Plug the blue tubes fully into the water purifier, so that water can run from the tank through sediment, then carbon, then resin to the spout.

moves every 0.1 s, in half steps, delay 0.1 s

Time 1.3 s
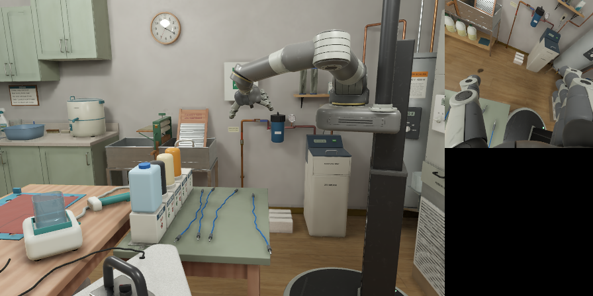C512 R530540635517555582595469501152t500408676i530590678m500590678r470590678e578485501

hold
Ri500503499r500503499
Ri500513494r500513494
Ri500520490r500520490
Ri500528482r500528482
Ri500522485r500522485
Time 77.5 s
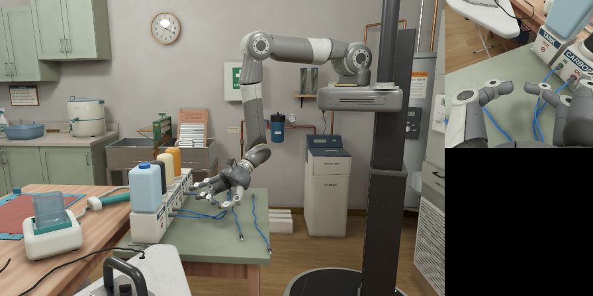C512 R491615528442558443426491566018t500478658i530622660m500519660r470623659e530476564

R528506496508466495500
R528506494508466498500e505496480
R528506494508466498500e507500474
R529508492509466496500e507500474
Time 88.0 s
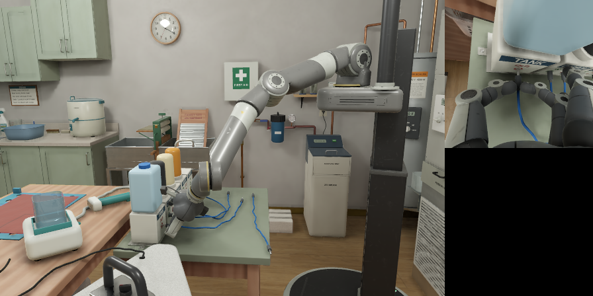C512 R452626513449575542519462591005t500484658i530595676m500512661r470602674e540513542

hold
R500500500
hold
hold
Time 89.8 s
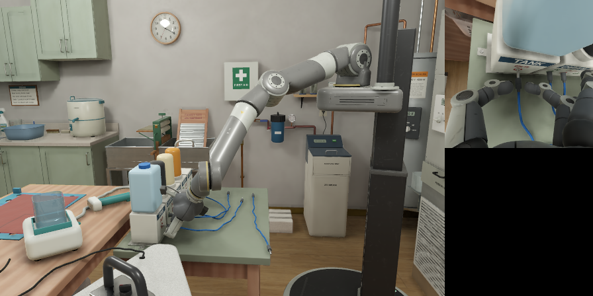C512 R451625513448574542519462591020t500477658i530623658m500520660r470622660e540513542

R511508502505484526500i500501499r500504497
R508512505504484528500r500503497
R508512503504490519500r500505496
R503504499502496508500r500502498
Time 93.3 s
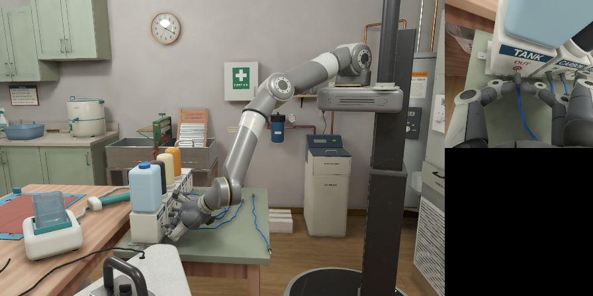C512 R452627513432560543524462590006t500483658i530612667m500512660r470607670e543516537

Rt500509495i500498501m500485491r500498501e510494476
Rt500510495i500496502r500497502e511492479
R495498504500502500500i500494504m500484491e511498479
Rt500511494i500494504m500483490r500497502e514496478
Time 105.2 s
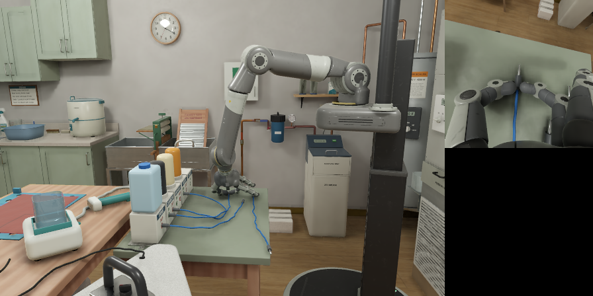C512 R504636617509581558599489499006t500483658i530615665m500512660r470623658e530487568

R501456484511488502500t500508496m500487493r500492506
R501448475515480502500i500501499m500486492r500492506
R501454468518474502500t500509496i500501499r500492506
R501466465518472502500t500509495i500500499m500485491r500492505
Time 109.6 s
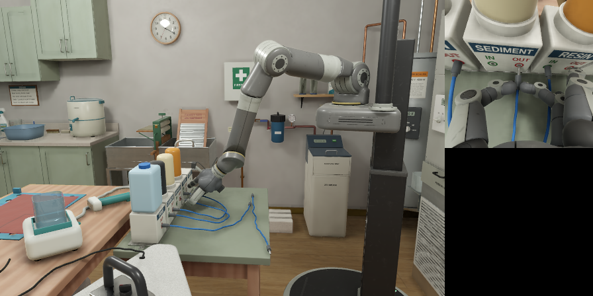C512 R461628576434573519517491598005t500483658i530605672m500512661r470594677e540488538

R496488502489506484500t500509495i500503498m500485491
R491490504490504489500t500510494m500483489
R489494507493502496500t500511493m500481487r500501500
R491498504t500513493m500479486
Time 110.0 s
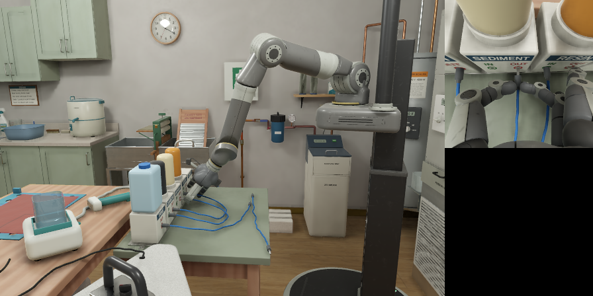C512 R460626576442580515520496598005t500483658i530606672m500512661r470594676e537481548

R493498503500502500500t500514492m500478485
hold
hold
R500500500500500500500
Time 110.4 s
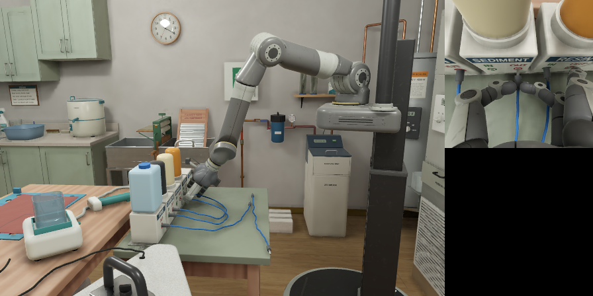C512 R460626576442580515521497598005t500483658i530606672m500512661r470595676e537480549

hold
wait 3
R500500500
hold
hold
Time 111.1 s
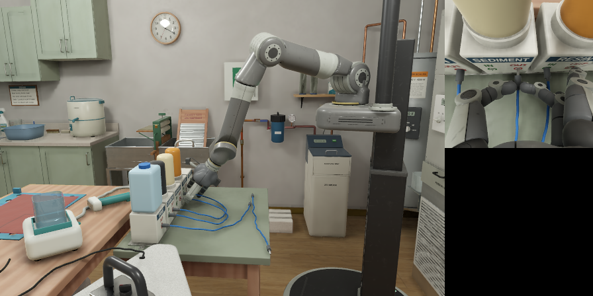C512 R460626576442580515521496598005t500483658i530606672m500512661r470595676e537480549

hold
R499500502t500509495i500501499m500485491
R498500503t500502499m500496498
R495500504t500499500i500501500m500501500
Rt500497500m500503500
Rt500496500i500503498m500504500
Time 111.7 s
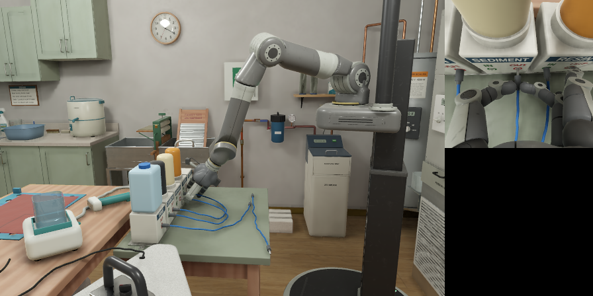C512 R460626576442580515521496598006t500483658i530603674m500512661r470595676e537480549

Rt500494500i500505497m500508500r500505497
Ri500511492r500516491
Rt500497500i500511492r500517491
Ri500507495r500516490
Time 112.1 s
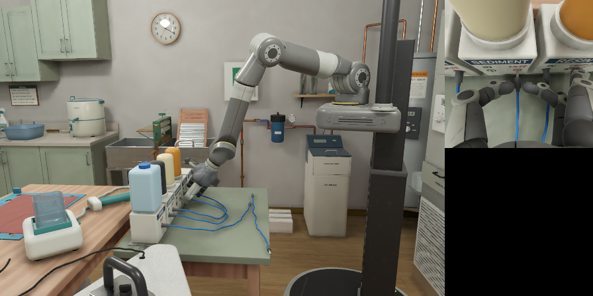C512 R460626577442580515521496598017t500478658i530610669m500518660r470600674e537480549

Rt500500499i500513489r500514490
R502500501500500504500i500510491r500512490
R504502500502498515500i500507494r500510493
R508506498503496525500i500504497
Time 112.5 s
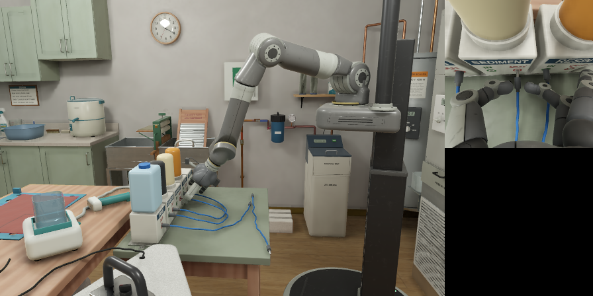C512 R460626577440579515521497598020t500477658i530622659m500520661r470620660e537482548

R509510496503496530500r500503498
R507512500502496527500
R503508499502496515500
R501502498501498506500i500501499
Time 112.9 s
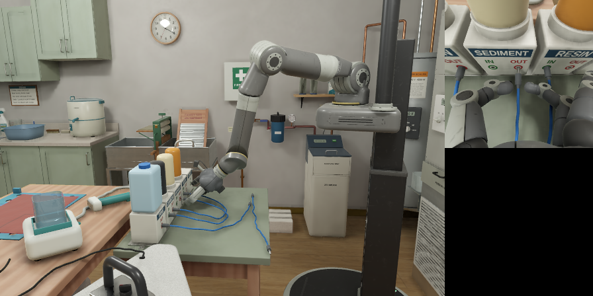C512 R461628576427566515518499598020t500477657i530624658m500520661r470625657e537488545

hold
Ri500502498
Rt500505500m500494499
Ri500502498
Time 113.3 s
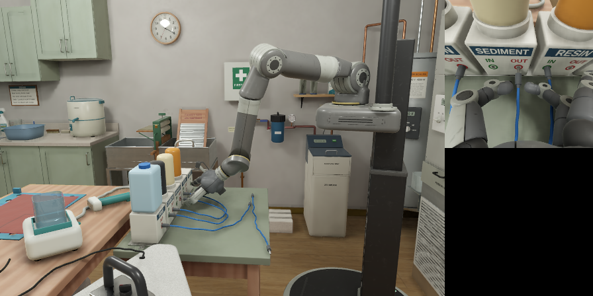C512 R461628576425565514518498598020t500477657i530623659m500520661r470625657e537490544

hold
Rt500504500m500495500
Rm500496500
Rt500503500m500496500
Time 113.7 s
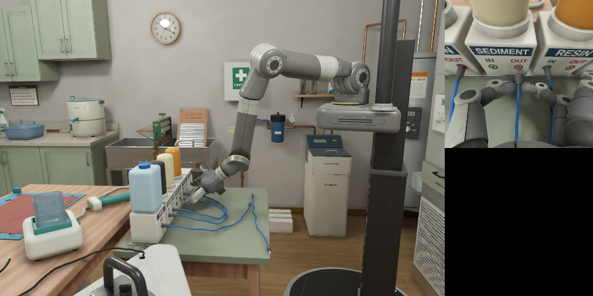C512 R461628576425565514518498598008t500482658i530622659m500514660r470625657e537490544

Rt500499499m500499499
Rt500501498i500501499m500496497r500498502
R497500501500504500500t500503498i500499501m500494497r500497503
R491496504500512500500m500495498r500496503
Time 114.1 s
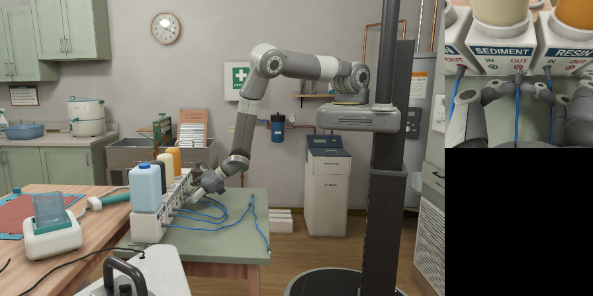C512 R461628576425565515518498598006t500483657i530622660m500512659r470624658e537490544

R486494503500518500500i500499501r500497503
R482496506502522501500t500504499i500499501m500494498r500497502e518514459
R479498503502520501500i500498502m500493497r500495504e518520459
R480498502500514500500m500494497e512512477
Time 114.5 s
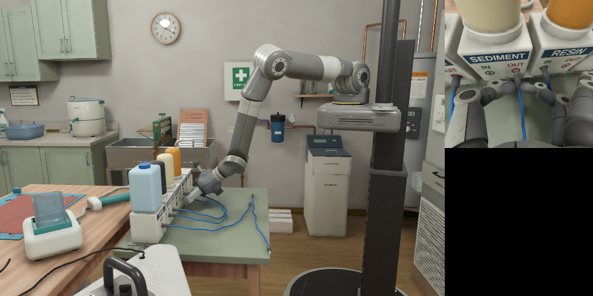C512 R459627577428564525531498595007t500482658i530620661m500512660r470620661e539491539

R479498503500508500500t500504498m500495498r500495504e505512489
R474498507e500512496
R470498507r500499500e497510501
R468498506e496506507
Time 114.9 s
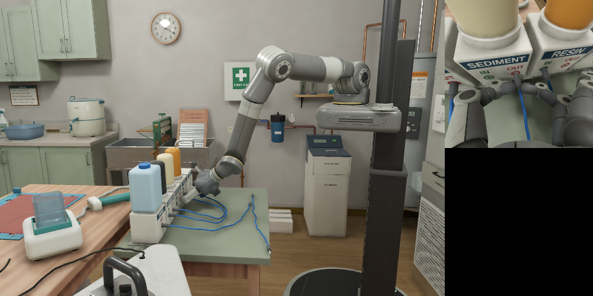C512 R457628577429565528536498593009t500482658i530619662m500513657r470614666e541493535

R466496505
Rt500505498m500493500
R478496505m500492500r500499501
Rt500506497i500499501r500498502
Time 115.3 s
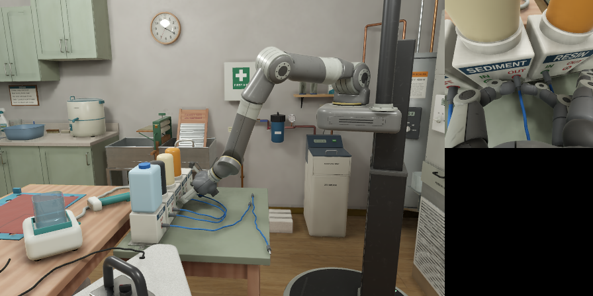C512 R456628577429565528536498593008t500481658i530619662m500513656r470614665e541494535

Rt500507497m500491499r500497502
hold
Rt500508497i500498501m500489499r500497502
R483496504m500490499
R499496502t500504498i500502498m500495501r500503498
R512496500t500500498i500507494m500502502r500510493
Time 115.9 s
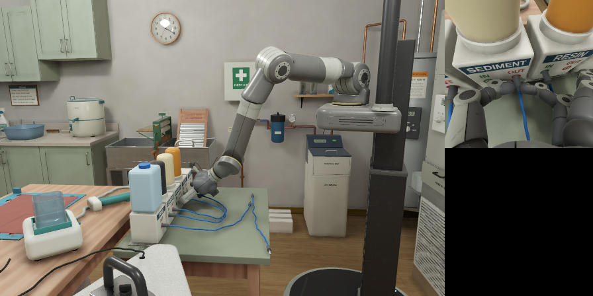C512 R456627577429564528536498593008t500481659i530616664m500512658r470611667e541493535

R514492500500502500500t500497499i500508493m500507502r500512491
R522484499503504502500m500508501r500511492
R537466497506508506500m500506501
R551458494507514507500i500502499
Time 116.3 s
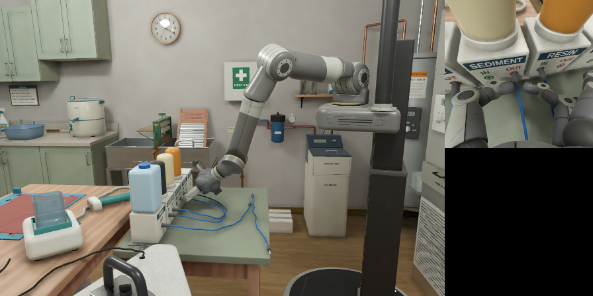C512 R460625577429563531537497593016t500479658i530623658m500518660r470624658e542492533

R558460494507524507500
R561470496508530505500r500502498e579508408
R555480494508532503500e582524410
R548488495505530503500e562520438
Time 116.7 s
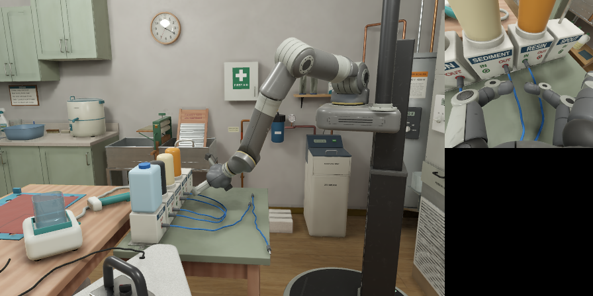C512 R473616576433558546554494584018t500478658i530625657m500520660r470623659e555489518

R544492494505530503500e524498480
R546496498504532500500e493478512
R549498497503534499500e476472527
R550498498503536499500
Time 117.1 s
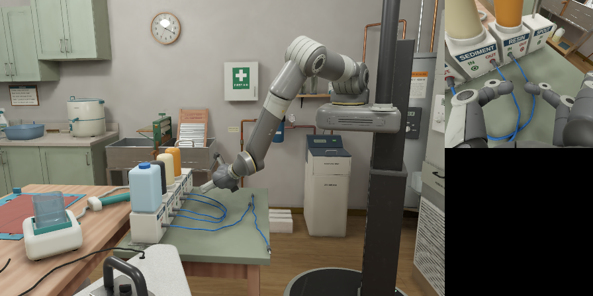C512 R483615575445556562572494570019t500478658i530625657m500520660r470623659e562489511

R552500497501538498500
R552502497500538496500
R550502498499538494500
R549504497494538494500
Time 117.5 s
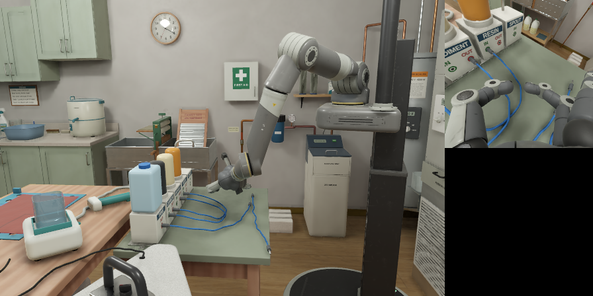C512 R495615575465556575588492547019t500478658i530625657m500520660r470623659e557484517

R549506497493536496500
R548508499493536496500
R546508498492536495500e468488544
R545510500489534495500e459486559
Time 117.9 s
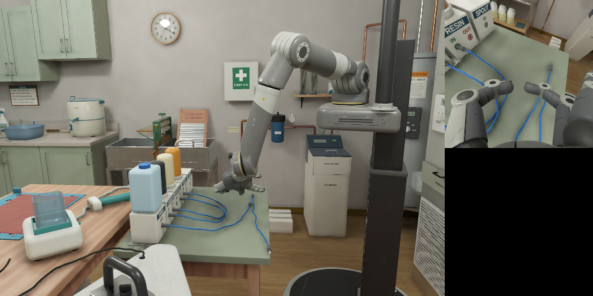C512 R507616574488561578597491522019t500478658i530625657m500520660r470623659e552482523

R545514504486534496500e457488565
R545518504486536496500e459492566
R542524508485534498500e457498572
R538534514483532501500e457496584
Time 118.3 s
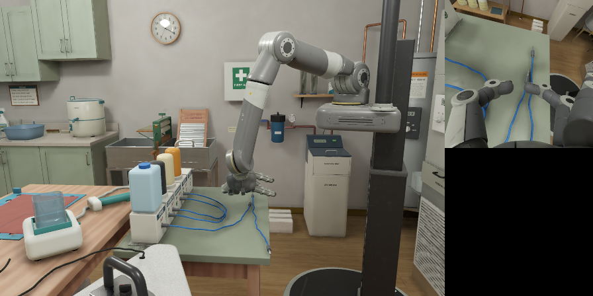C512 R518620574509569572599490497019t500478658i530625657m500520660r470623659e544480536

R532540520482526503500e458502590
R520544522482518503500e465510579
R508536517486510503500e476512558
R504518509
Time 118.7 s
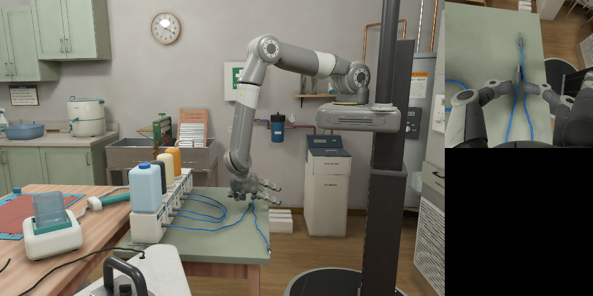C512 R523629578519577561598490481019t500478658i530625657m500520660r470623659e535481553

hold
hold
hold
hold
R504508509496502500500
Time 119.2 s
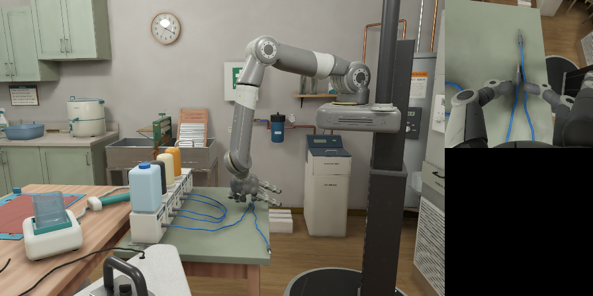C512 R524630579519578559598491481019t500478658i530625657m500520660r470623659e534482557

R506518518493506500500
R504524517494506501500
R502526508497504501500
R502520501
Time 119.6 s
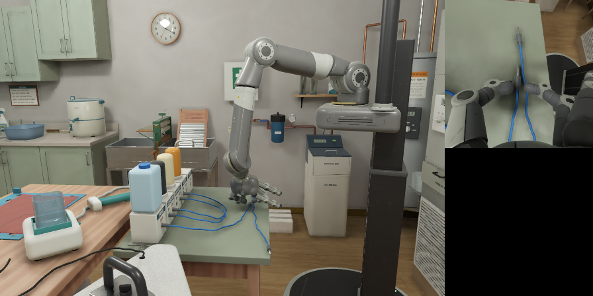C512 R525634581521580556597490478019t500478658i530625657m500520660r470623659e533483560

R502512501
R500506500
Rm500499500
Rt500500501
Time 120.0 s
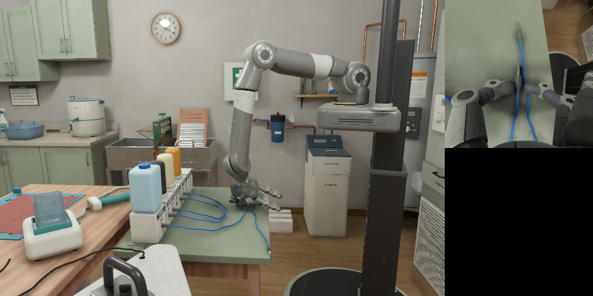C512 R525636582521581555597490477018t500479657i530625657m500520660r470623659e532486560

hold
Rt500503501m500496500r500502498
Rt500504500m500495500
hold
Rt500504500m500500501r500502498
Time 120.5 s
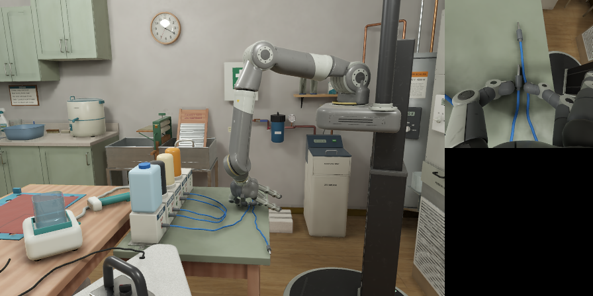C512 R525636582521581555597490477015t500480657i530625657m500519660r470623659e532486560

Rt500503501m500501500
Rt500503501
Rt500503500
Rt500503500
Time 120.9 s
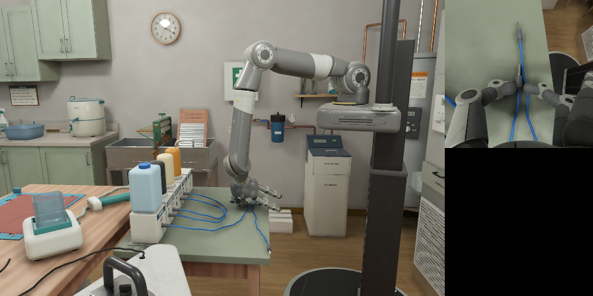C512 R525637582521581555597490478011t500484657i530625657m500519660r470622660e532486560

Rt500503500
Rt500503501
Rt500503501
hold
